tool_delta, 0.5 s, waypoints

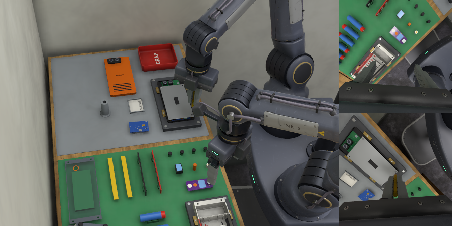R 111 976 932, 0 100 0, 90 -1 -44, 7. L 169 913 656, 0 100 0, 65 0 76, 88. Base. Camera 1069, 3 74 67, 100 -4 0

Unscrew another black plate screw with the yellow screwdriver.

R500500506501500419497 L500500500
